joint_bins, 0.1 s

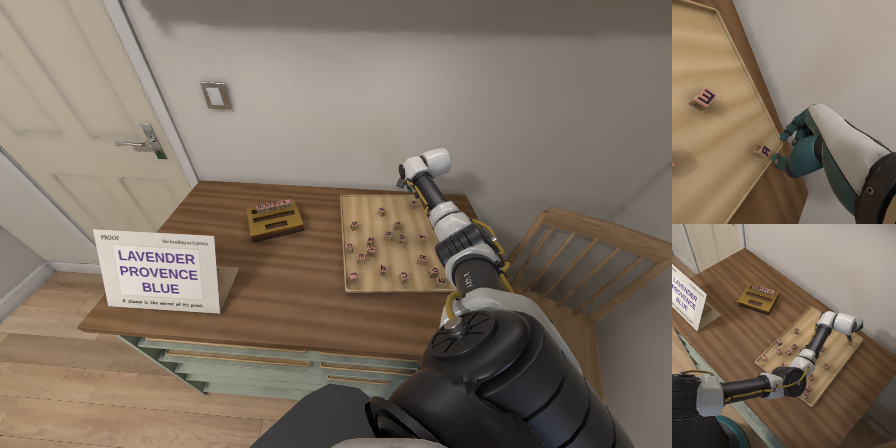R joints 29 55 55 35 -55 -14, 443 -756 930, -11 -33 -94, 95 -31 0, 12, tips 15 27 124, 15 66 125, 6 43 75, -10 41 66, -21 39 59. Torso joints 364. Base. Head -40 42. Camera 69 -59 1470, 55 -47 -69, -64 -77 2

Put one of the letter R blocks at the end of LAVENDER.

128 128 128 128 128 128 34 128 128 128 128 128 128 128 128 128 128 128 128 128 128 128 128 128 128 128 128 128
